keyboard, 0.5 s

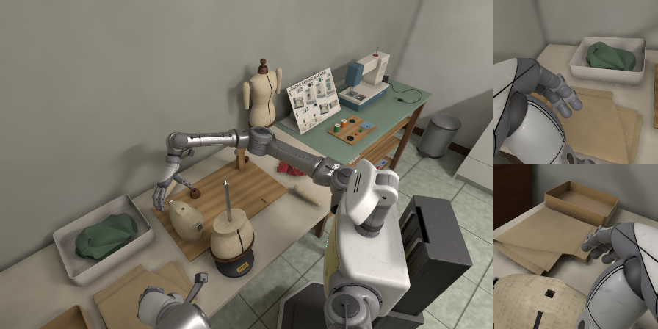R -305 866 724, 29 91 -30, -64 -5 -77, 104, tips 7 -27 125, 25 128 125, 7 128 125, -12 129 122. L -204 705 271, 10 91 41, 97 0 -23, 61, tips 12 -13 134, 25 -89 135, 7 -89 136, -11 -44 71. Base. Camera 1063, -2 69 73, 100 3 0

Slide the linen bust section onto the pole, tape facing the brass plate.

R> d4 f38 s4 e1
